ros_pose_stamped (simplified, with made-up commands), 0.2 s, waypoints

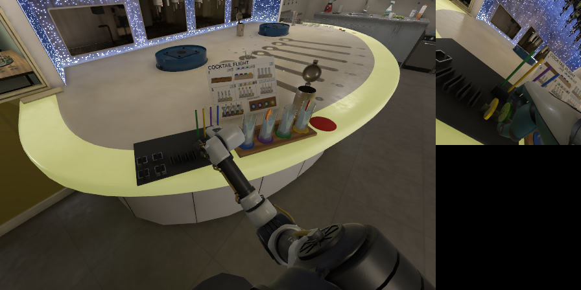R 556 -372 63, 25 -7 -97, 94 -23 26, 29, tips 15 16 124, 16 75 125, 7 44 64, -10 41 57, -22 41 52. Base. Head -35 41. Camera 65 -53 595, 60 -43 -67, -58 -81 0
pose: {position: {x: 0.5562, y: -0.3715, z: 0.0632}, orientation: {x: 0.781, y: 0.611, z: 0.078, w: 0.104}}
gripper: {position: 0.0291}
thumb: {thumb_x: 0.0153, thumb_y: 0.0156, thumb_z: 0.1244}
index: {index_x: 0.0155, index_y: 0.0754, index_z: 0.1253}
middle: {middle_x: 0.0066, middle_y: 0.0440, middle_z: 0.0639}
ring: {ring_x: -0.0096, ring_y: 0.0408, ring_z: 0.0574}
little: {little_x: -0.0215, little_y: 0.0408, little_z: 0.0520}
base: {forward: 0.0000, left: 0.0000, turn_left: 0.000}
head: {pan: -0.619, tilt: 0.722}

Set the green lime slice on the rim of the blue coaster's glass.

pose: {position: {x: 0.5547, y: -0.3725, z: 0.0905}, orientation: {x: 0.792, y: 0.597, z: 0.076, w: 0.105}}
gripper: {position: 0.0145}
thumb: {thumb_x: 0.0161, thumb_y: 0.0270, thumb_z: 0.1223}
index: {index_x: 0.0166, index_y: 0.0633, index_z: 0.1233}
middle: {middle_x: 0.0066, middle_y: 0.0450, middle_z: 0.0622}
ring: {ring_x: -0.0106, ring_y: 0.0417, ring_z: 0.0565}
little: {little_x: -0.0212, little_y: 0.0408, little_z: 0.0518}
base: {forward: 0.0002, left: 0.0001, turn_left: 0.000}
head: {pan: -0.617, tilt: 0.722}
